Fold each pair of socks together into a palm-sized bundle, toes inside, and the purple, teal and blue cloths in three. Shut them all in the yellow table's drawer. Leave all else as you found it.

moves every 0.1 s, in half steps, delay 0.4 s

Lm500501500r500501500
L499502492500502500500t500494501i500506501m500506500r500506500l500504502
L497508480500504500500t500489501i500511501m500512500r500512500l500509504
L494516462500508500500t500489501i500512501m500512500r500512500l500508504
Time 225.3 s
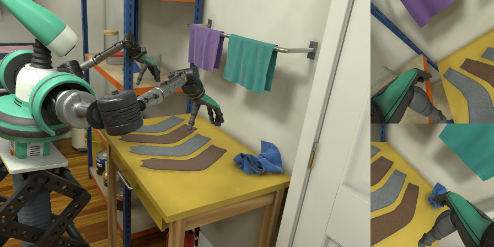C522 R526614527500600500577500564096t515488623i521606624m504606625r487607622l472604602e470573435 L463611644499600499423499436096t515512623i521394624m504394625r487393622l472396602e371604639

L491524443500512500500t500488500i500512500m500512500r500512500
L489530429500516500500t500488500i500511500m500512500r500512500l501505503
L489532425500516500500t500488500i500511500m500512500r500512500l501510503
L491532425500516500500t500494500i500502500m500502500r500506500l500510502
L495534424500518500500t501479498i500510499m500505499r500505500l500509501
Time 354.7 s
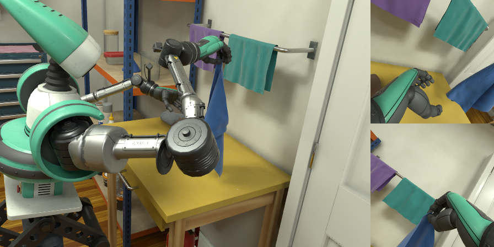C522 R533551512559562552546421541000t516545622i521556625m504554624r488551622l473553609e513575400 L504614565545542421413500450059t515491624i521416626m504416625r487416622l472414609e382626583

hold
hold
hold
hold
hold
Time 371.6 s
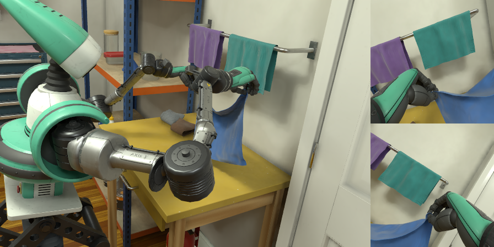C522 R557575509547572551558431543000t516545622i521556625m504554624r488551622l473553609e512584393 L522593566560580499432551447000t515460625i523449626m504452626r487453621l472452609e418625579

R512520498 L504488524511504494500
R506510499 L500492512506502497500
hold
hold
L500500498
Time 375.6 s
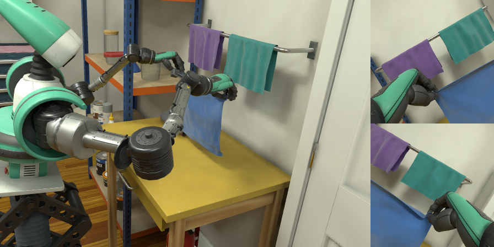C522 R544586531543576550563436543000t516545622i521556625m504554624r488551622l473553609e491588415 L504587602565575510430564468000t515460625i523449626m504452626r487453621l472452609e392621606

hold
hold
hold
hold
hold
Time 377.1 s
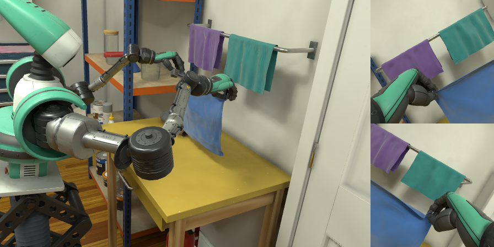C522 R544586531543575550563436543000t516545622i521556625m504554624r488551622l473553609e491588415 L504587602565575510430564468000t515460625i523449626m504452626r487453621l472452609e392621606

hold
hold
L500500500
R500502500
Re498494498 L500502500e493494497
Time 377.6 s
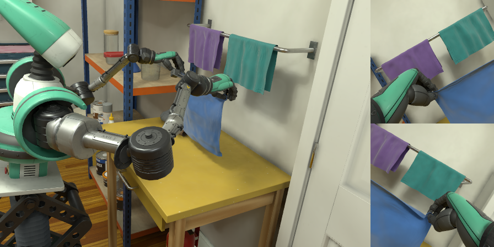C522 R544586531543575550563436543000t516545622i521556625m504554624r488551622l473553609e491588415 L504587602565575510430564468000t515460625i523449626m504452626r487453621l472452609e392621606

Re495486497 Le487488494
Re493478497 Le483482493
Re493478497 Le481482493
Re491476497 Le478478491
R500504500e491472497 Le478476489
Re491470497 Le478474487
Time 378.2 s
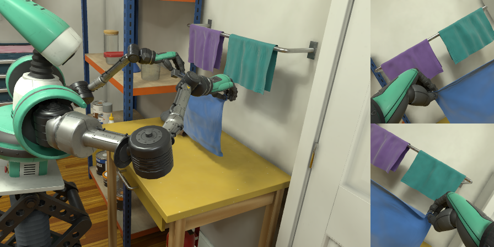C522 R544586531543575550563436543000t516545622i521556625m504554624r488551622l473553609e490587415 L504587602565575510430564468000t515460625i523449626m504452626r487453621l472452609e391619606

Re491472497 Le478472487
Re491470497 Le478470489
R498500498e492472499 Le480472489
Re494474499 L500502500e484476488
R500498500e494478501 L500498500e486478490
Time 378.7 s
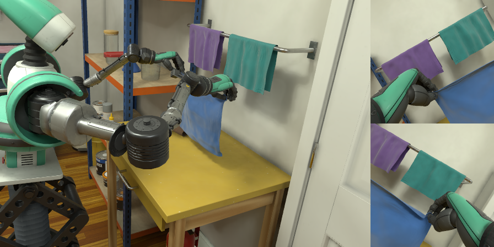C522 R544587531543575550563436543000t516545622i521556625m504554624r488551622l473553609e488580414 L504587602565575511430564468000t515460625i523449626m504452626r487453621l472452609e386614603

Re496482501 Le489480494
R500498500e496486501 Le491484495
Re498490500 L500498500
L500498500
hold
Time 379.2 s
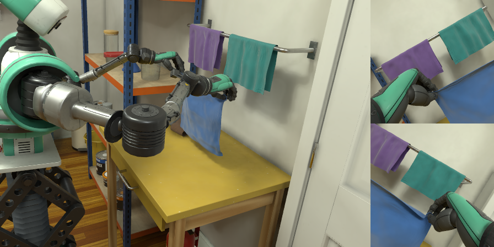C522 R544587531543575550563436543000t516545622i521556625m504554624r488551622l473553609e486573414 L504587602565575510430564468000t515460625i523449626m504452626r487453621l472452609e381607600

hold
hold
hold
hold
hold
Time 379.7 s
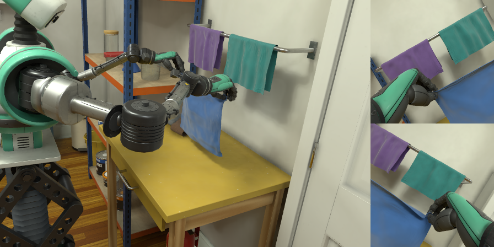C522 R544587531543575550563436543000t516545622i521556625m504554624r488551622l473553609e486571414 L504587602565575510430564468000t515460625i523449626m504452626r487453621l472452609e380604600

R500506500 L500506500
R500518498498498502500 L500518500498500502500
R498532498495498505500 L498532498499502506500
R495540497495496505500 L495540497499504508500
R491542495495496505500 L491542495499504508500
R489540494493496507500 L489540494497502509500
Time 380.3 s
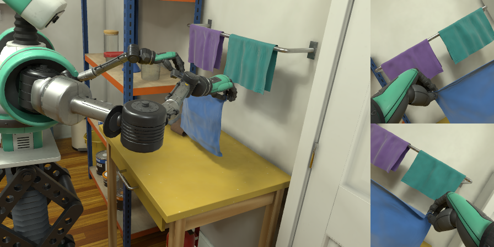C522 R544588531542576550563436543000t516545622i521556625m504554624r488551622l473553609e486571414 L504588602565575510430564468000t515460625i523449626m504452626r487453621l472452609e380604600

R480534489493496507500 L480534487497502509500
R471530484493496507500 L471532484498504510500
R464528479493498507500 L465528481500504510500
R462528479493498505500 L464528479500504510500
R464528479491496505500 L464530479500504510500
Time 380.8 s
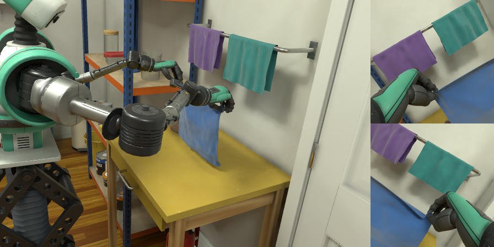C522 R542598530537580547565442549000t516545621i521556625m504554624r488551622l473553609e485573413 L502598601559580508425558469000t515460625i523449626m504452626r487453621l472452609e377606599

R467530481491496505500 L469532480500504510500
R469530482493496505500e492490485 L469534482500504510500
R469534484493496505500e492494485 L469532484499504508500
R471532484493494505500 L469532484499504508500
R469534482493494505500 L471536482500504510500
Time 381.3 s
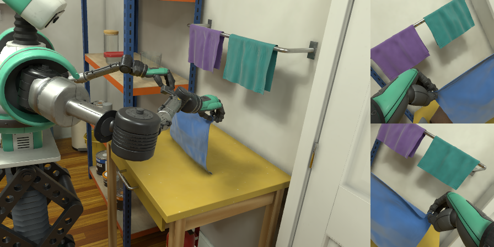C522 R533606525531585542566449555000t516545621i521556625m504554624r488551622l473553609e483573408 L492607595552585505419551471000t515459625i523449626m504452626r487453621l472452609e369606600

R469532482493496505500 L471536482500504510500
R471534482493496505500 L471534482499506508500
R471534482493496505500 L471534482499506508500
R469534484493496505500 L471534484499504508500
R469534484492496503500 L471534484501504510500
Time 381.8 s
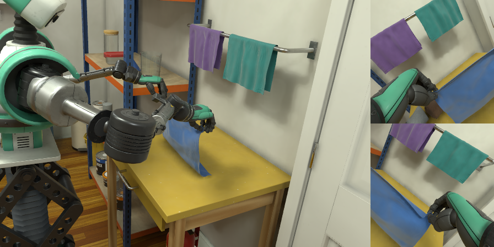C522 R524615520526589538566455560000t516545621i521556625m504554624r488551622l473553609e480573404 L484616591545589503414545474000t515459625i523449626m504452626r487453621l472452609e362606600

R469534482492494503500 L469534482501504510500
R469532482490494503500 L469534482499506508500
R469532482491496505500 L469534482499506508500
R469532482493496505500 L469534482501504510500
R469532482492494503500 L469534482501504510500
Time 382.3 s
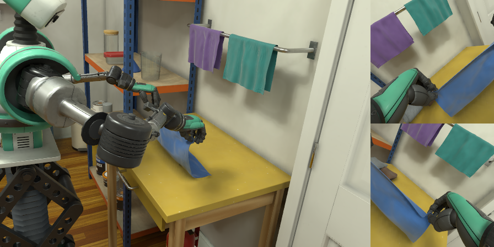C522 R517625515521592533565462565000t516545621i521556625m504554624r488551622l473553609e478574401 L476625586538592502410538477000t515459625i523449626m504452626r487453621l472452609e355605600

R469532482492494503500 L469532482501506510500
R467532483492496503500 L469532480501506508500
R467530481492496503500 L469532480501506508500e482486503
R467530481490494503500 L467534481501506510500e483486505
R467530483490494503500 L469532480501504510500e484488502
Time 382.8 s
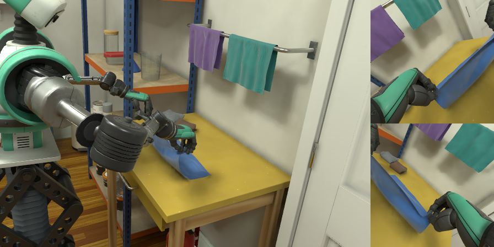C522 R508633511516595527563469571000t516545621i521556625m504554624r488551622l473553609e476575398 L468634582531595500407531481000t515459625i523449626m504452626r487453621l472452609e349603600

R467532483492496503500 L469532482501504508500e484492500
R469532482492496503500 L469532482501504508500
R469534482492494503500 L469536480501506508500
R471532484492494503500 L471534482501506508500
R469534484492496503500 L471534484501504508500
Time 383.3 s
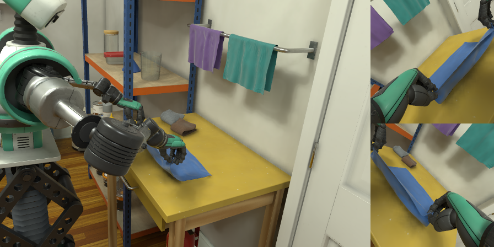C522 R500642506512597520561477576000t516545621i521556625m504555624r488551622l473553609e474576396 L459643576524597500404524486000t515459625i523449626m504451626r487453621l472452609e344600601

R471536484492498503500e500504502 L473536484501502508500
R474534486494498503500e500502502 L476534485501502506500
R482526489496498501500 L482528491501502506500
R487518494496498501500 L487518494501502504500
R493510497 L493510497
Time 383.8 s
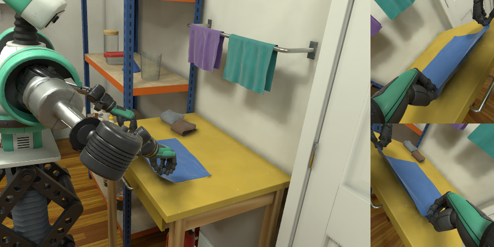C522 R492651501509599514558483580000t516546621i521556625m504555624r488551622l473553609e473577395 L451652572517599501402517490000t515459625i523449626m504451626r487453621l472452609e340599600

hold
hold
hold
hold
R500500498 L498498500l500499500
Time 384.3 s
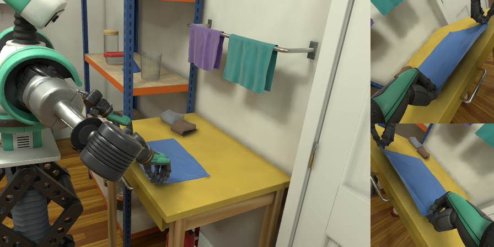C522 R488656499508599511557486581000t516546621i521556625m504555624r488551622l473553609e473578395 L448658570514599501401514492000t515459625i523449626m504451626r487453621l472452609e339599599

R499500496t500503499i500494498m500499500r500502500l500502500 L496500499t502485495i498509497m501504498r500499500l500498500
R497500496t500495502i500499500m500503501r500506500l500506500 L496500499t501497498i498499499m500496499r500493501l499493501
R497498496t499489503i500504500m500505501r500509500 L496500501t500499499m500497499r500495500l499495500
R497498494t499485503i500506500m500507501r500509500l500509500 L494498501t500505500i499491501m500492499r500491500l500491500
Rt500490502i500504500m500503500r500504500l500505500 L494500499t502500500i500493501m500497500r500498500l501498500
R495500497t500492501i500506501m500506500r500506500l500508500 L494500499t503505500i500488498m500493500r500494500l500494500
R495500497t500498500i500502500m500502500r500503500l500503500 L496500499t501501500i500495499m500499500r500499500l500499500
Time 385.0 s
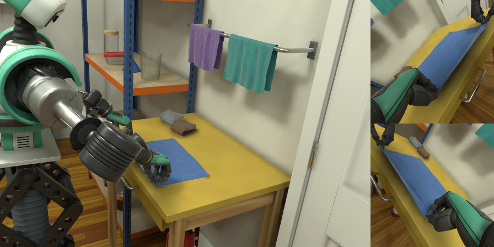C522 R488656499508599511557486581000t515543622i521556625m504556625r488555622l473557609e472578395 L447658570514599501401514492000t514460625i522449626m504449626r487449622l472448609e338599599

R495500497t500495500i500506500m500506500r500507500l500506500 L496498499t500506500i500491500m500494500r500494500l500493500
R497500496t500499500i500502500m500501500r500502500l500501500 L496498499t499501500i500499500m500499500r500498500l500498500
R497500496t500494500i500507500m500506500r500506500l500506500 L496500499t500506500i500495500m500493500r500493500l500493500
R497498496t500495500 L496498501t500510500i500492499m500490500r500489500l500491500
R498492498 L498492500t500510500m500490500l500490500
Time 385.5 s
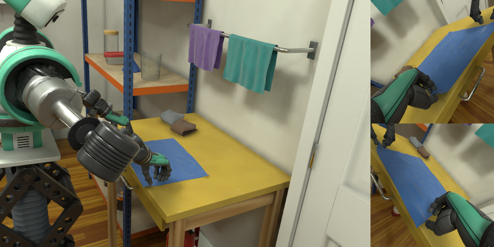C522 R487656498508599511557486581019t515530625i521563625m504564625r488564622l473566609e472578394 L446658570514599501401514492007t516464625i521442625m504442625r487443621l472441609e337597599

R500484498 L498484500
R500474500 L500476500
R500468500 L500468500
R500466500 L500466500
R500468500 L498468500
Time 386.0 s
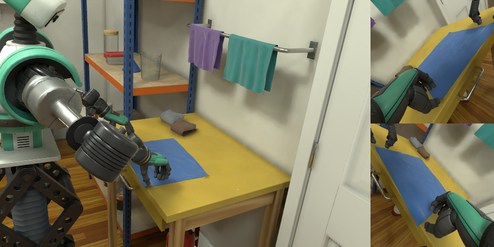C522 R486655497508599511557486581032t515524624i521570625m504570625r488571622l472572609e471577393 L445657569514599501401514492029t515475625i521431625m504431625r487430621l472429609e337596600

R500480500 L500480500
L500492500
hold
hold
R495496509500494500500t500503500i500498500m500497500r500497500l500497500 L511498504500504502500t500497500i500503500m500503500r500503500l500502500
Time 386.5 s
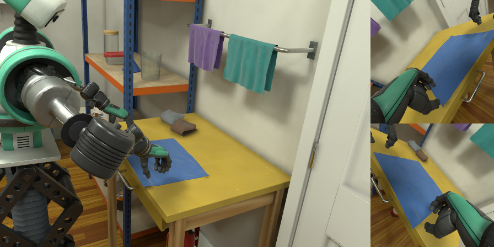C522 R486647497508599511557486581032t515523624i521571625m504570625r488571622l472572609e469574391 L445649569514599501401514492031t515476625i521430625m504430625r487429622l472428609e337592602

R489494522500488500500t500504500i500499500m500499500 L524496513500510502500t500494499i500502500m500501500
R483492537498480502500t501509498i500497499m500498499l500498500 L542492522500518502500t500498500i500502500m500502500r500502500
R477492550496474503500t500501500i499500500m501500500 L555492528501524504500i500501500m500501500r500501500
R473492561496470503500t500505499i500498500m500498500 L563492531501526506500
R469494563496470503500t501508498i500495500m500497500e543506556 L565492531501526506500
R467494564496470503500t500498500i500501500m500501500 L561492529501526504500
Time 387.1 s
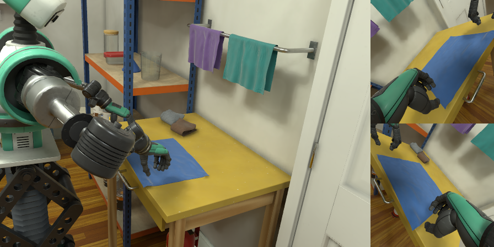C522 R485647499508599511554487583029t515525624i521569625m504568625r488569622l472570609e470575392 L447648571513599501401513495027t515474624i521432625m504431625r487431622l472429609e339593602

R467496564496470501500t500495501i500500501m500501500 L559494528501526504500
R465498564496472501500 L557496526501526504500
R465498566496472501500 L554498524501524504500
R464498566496472501500 L550498523502524502500
R464500570496472501500t500499500 L550500521502524502500
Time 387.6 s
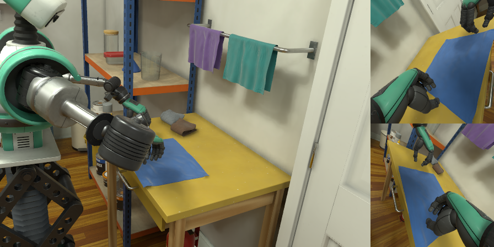C522 R478645513503600509531491595017t516534623i521566625m504566625r488568622l472570609e480577405 L462646578508600499402508518026t515474625i521433625m504432625r487432621l472430609e353599603

R459502577498472500500e524498593 L549502519502524502500
R454506584498472500500 L549506519503524504500
R451510590498472500500 L549510519503524504500
R449512593498470500500 L549514519502524502500
R449514591498472500500 L547518515502522502500
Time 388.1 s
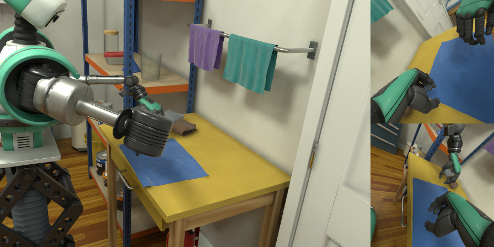C522 R468645531501600504506496600026t515527624i521567626m504568625r488568622l472570609e488579424 L476646584504600498408505539026t515474625i521433625m504432625r487432621l472430609e369602602

R452518586498474498500 L543518514502520502500
R458520573498478498500e479508590 L536520511502518502500
R466520558500484500500e480506570 L528520508504514501500
R479518538502490500500 L517520504502510500500
R491520518502494500500 L509520503
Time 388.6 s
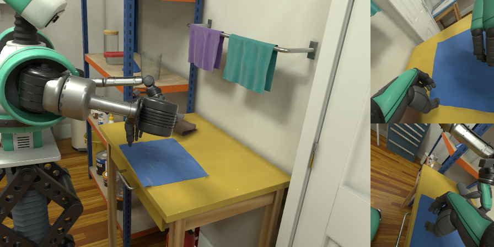C522 R456648554500600501480499598026t515526624i521567626m504568625r488568622l472570609e490580453 L489650589501600498419502558026t515474625i521433625m504432625r487432621l472430609e388603598

R497520507 L504522501
R498522500500500500500 L500524500502500500500
R500524500 L500524500
R500524500 L500524500
R500520500 L500518500
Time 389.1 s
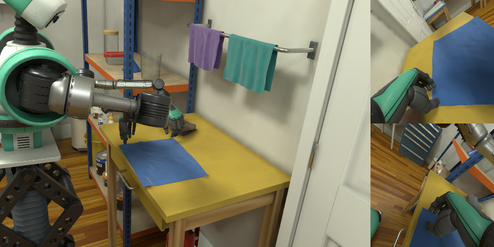C522 R449653567500600500466500594026t515526624i521567626m504568625r488568622l472570609e486582469 L495655591500600499426501567026t515474625i521433625m504432625r487432621l472430609e398602593

R500512498 L500512500
R500506498
hold
hold
Rt500502500i500498499m500498500r500498500l500498500 L500502498t500498500i500502500m500502500r500502500l500503500
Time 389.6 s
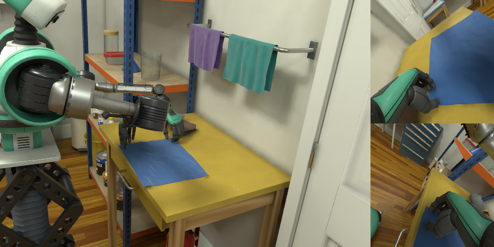C522 R448659567500600500466500594026t515526624i521567626m504568625r488568622l472570609e484585470 L496661591500600500426500567026t515474625i521433625m504432625r487432621l472430609e399604591

R502502498t500504499i500496499m500499500r500493500l500493500 L502502498t501493498i500503499r500506500l500507500
R501502496t501510497i500493498m500498499 L502502498t501486496i500506498m500503499
R501502496t501516496i500490498m500497499 L502502498t502482495i500509498m500504499r500505500
Rt501514496m500497499 L502500498
R502502498m500497500r500499500l500499500 L502500498t501493498l501501500
R501500496t500505499i499496499m500497500r500498500l500498500 L502500498t500497499i500503499m500503499r500502500l501502500
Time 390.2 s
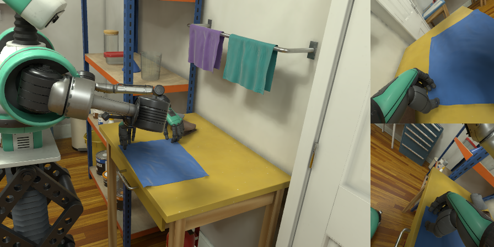C522 R448660567500600500466500594024t515528624i521565625m504567625r488566622l472568609e484586470 L496662591500600500426500567023t515473624i521434625m504434625r487434622l472432609e399604591

Rm500497500r500497500l500497500 L502500498t498510505i500498502m500503501r500505500l500505500
R501500496t500505499i500496499 L504498497t498509505i500499502l500505500
Ri500495499m500497500r500497500l500497500 Lt499506504m500502502r500505500l500505500
R501500496t501505499i500494499 L502500498t500498501i500503501m500504501r500505500l500505500
Rt501506498r500498500l500498500 L502502498t500496500i500504500m500505500r500505500l500505500
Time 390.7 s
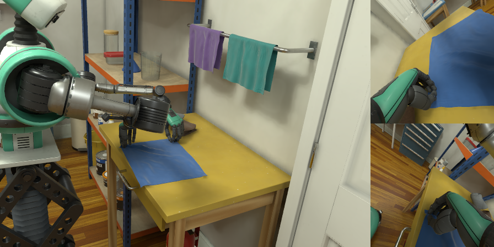C522 R449660566500600500466500594003t516542620i521557624m504563624r488560622l472562609e485586469 L496662590500600500426500567000t517455620i521443623m504438624r487439622l473437609e400604591

Rt501507498i500493498m500498499r500498500l500498500 Lt500495500i500505500m500506500r500505500l500505500
Rt501508497m500497499r500498500l500498500 Lt500495500i500506500m500506500r500505500l500506500
Lt500495500i500505500m500505500r500504500
Ri499492497r500498500 Lt500494500i500506499m500506500r500503500
Lt500494499i500506498
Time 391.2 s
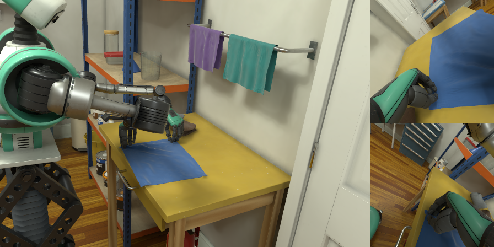C522 R449660565500600500466500594001t516542621i521556625m504560624r488557622l472558609e485586468 L497662589500600500426500567002t515461625i521444626m504444626r487447622l472445609e401604591

Rl500499500 Lt501491497i499507498m500502499
Lt501483494i499512496m501505498
Lt502478492i498514495m501506497
L500502502
L500494500
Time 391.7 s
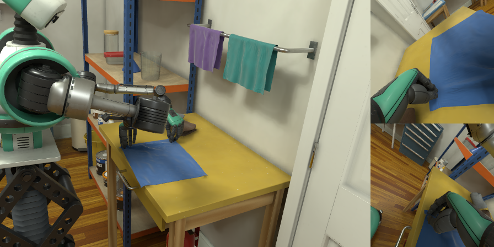C522 R449660565500600500466500594000t516542622i521557625m504558624r488555622l472556609e485586468 L497661589500600500426500567000t515458626i521448626m504451626r487453622l472451609e401604591

L500488500t503480493
L500486500498502498500t502490496i501505498m500497499r500494501l499494501
L500488502497504496500t501508500i501490501m500485501r500486501l498485501
L496492503495506497500t501520499i501481500m499475502r499478500l499477501
L494494501495508497500t501522500i501480501m500482501r500484499l500483500
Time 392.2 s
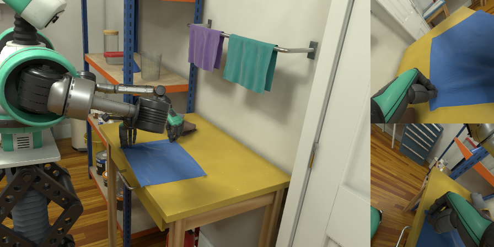C522 R449660565500600500466500594000t516542622i521557625m504558624r488554622l472556609e485586468 L497661589500600500426500567000t514456625i520449626m504453625r487453622l472451609e401604591

L492498501498508498500t501516499i500484499m500488499r501491499l501491499
L494500501500506498500i500492499r501493500l502495499
L496500503r500495500
Lt500501500i500499499
hold
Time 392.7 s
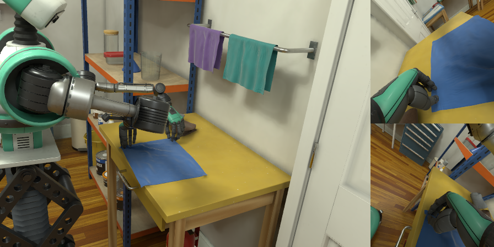C522 R449660565500600500466500594000t516542622i521557625m504558624r488554622l472556609e485586468 L496659589503600497429504570022t515471625i521436627m504432627r487434622l471430611e400603591

hold
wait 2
L500506500
L500514500
L500516500
L500514500
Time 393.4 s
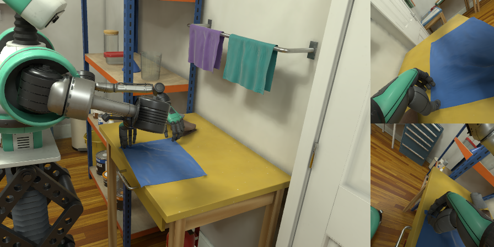C522 R449660565500600500466500594000t516542622i521557625m504558624r488554622l472556609e485586468 L496659590503600497431504572036t515479624i521428625m504428625r487427622l473426610e400604591

hold
hold
L500504498t500498500i500502500m500502500r500502500l500501500
L502504498t500495500m500501500r500506500l500505500
Lt500498500m500502500r500502500l500501500
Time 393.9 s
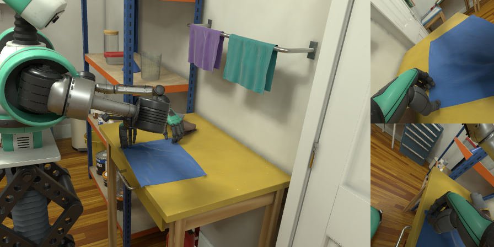C522 R449660565500600500466500594000t516542622i521557625m504558624r488554622l472556609e485586468 L496661590503600497431504572036t515479624i521428625m504428625r487427622l473426610e400604591

L501506496t500498500r500505500l500505500
Lt501493499i500504500m500502500r500504500l500504499
L501504496498502500500t500495500i500505500m500504500
L503504495i500505500m500505500
Lt500497500i500505500m500505500r500503500l500503500
L502504498t500496500m500504500r500502500
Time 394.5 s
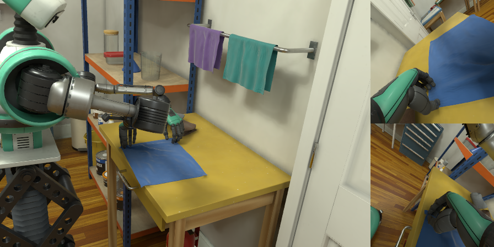C522 R449660565500600500466500594000t516542622i520557625m504558624r488554622l472556609e485586468 L496661590503600497431504572032t515477624i521429625m504430625r487431622l473429610e400604590

L502504498i500502500m500501500r500504500l500505500
L502504498t501490498i500505499m500502499r500504500l500504500
L502504498t502484495i499508497m500504498r500505500l500504500
L502504498t502484495i499509497m500505498
L502502498m500504499l500502500
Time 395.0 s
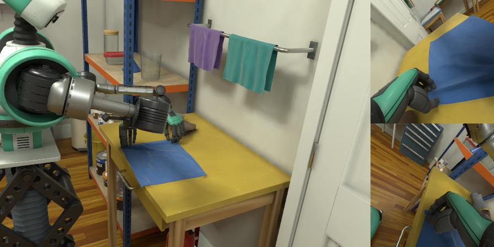C522 R449660565500600500466500594000t516542622i520557625m504558624r488554622l472556609e485586468 L496661589503600497431505572021t515472624i521436625m504435625r487436622l472434609e401604590

L502500498i500504499r500501500
L502502498r500501500l500502500
L502502498i500505499m500501500
L502502498t500495498m500502500r500502500
L502502498i500505499l500501500
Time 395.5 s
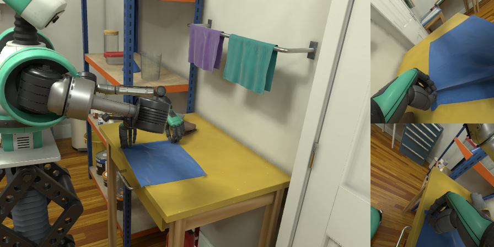C522 R449660565500600500466500594000t516542622i520557625m504558624r488554622l472556609e485586468 L497662588503600496431505573001t516458621i520443623m504441623r487442622l472440609e402604589

Lt501494498i500506498l500501500
Lm500501500r500501500l500502500
Lm500501500r500501500
L500502500t501494498
Lm500501500
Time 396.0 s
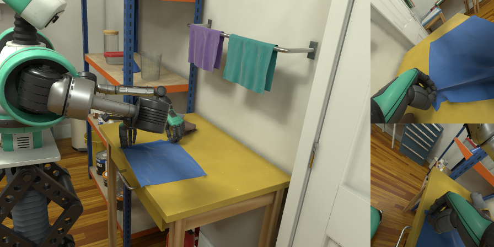C522 R449660565500600500466500594000t516542622i520557625m504558624r488554622l472556609e485586468 L498662588503600496431505572000t516457621i521443624m504443623r487444622l472442609e402604589

hold
Lm500501500r500501500
Lt501494498i500507498
R502496498 L500496498
R503488495 L501488496m500501500
R505476491502500502500t501509497 L505478493502500502500t501493498m500502500l500501500
R506466487504500501500 L506466489i499507498r500501500
R507462481506500501500 L507462483503500504500i499508498e503482508
R509464478507500503500m500497499 L509464478505500503500t501493498m500501500l500501500
R513466476509500503500i500491497r500499500 L512466474505500503500t501492497i499509497m500501500r500501500l500502500
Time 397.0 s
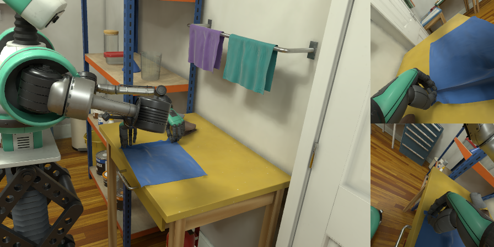C522 R449659565500600500466500594000t516542622i520557625m504558624r488554622l472556609e485585467 L498660587503600497431505572000t516456621i522443624m504444624r487446622l472444609e402604589

R514470472509500503500 L512470472505500505500t501491497m500502500r500502500
R515476467509500503500 L514474470505500505500i499510497
R517480465509500505500l500499500e509488450 L515478467505500505500
R519484463509500505500e508488446 L517482465505500505500t501491497r500501500l500501500
R518486461511500504500 L517484465505500505500t501490496i499510496m500501499r500501500
